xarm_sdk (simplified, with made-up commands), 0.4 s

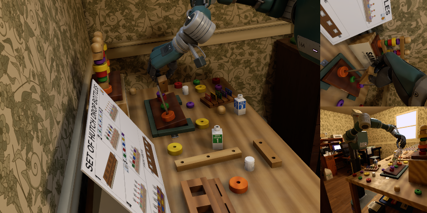R 601 -14 202, 1 -56 -83, 100 1 1, 18, tips 14 30 124, 21 69 126, 4 57 123, -12 58 122, -28 60 109. Base. Camera 712 920 572, -9 -89 -45, -98 15 -10
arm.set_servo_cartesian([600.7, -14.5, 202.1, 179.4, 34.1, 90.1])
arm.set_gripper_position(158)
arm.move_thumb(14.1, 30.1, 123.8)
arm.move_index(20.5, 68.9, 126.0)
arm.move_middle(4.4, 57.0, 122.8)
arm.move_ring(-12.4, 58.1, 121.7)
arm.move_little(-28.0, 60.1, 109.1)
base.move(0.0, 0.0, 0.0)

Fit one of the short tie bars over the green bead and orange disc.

arm.set_servo_cartesian([579.0, -14.0, 199.4, 179.3, 34.2, 90.0])
arm.set_gripper_position(22)
arm.move_thumb(18.0, 48.1, 118.2)
arm.move_index(19.9, 50.3, 120.6)
arm.move_middle(4.3, 57.0, 122.9)
arm.move_ring(-12.5, 58.1, 121.7)
arm.move_little(-27.9, 60.1, 109.2)
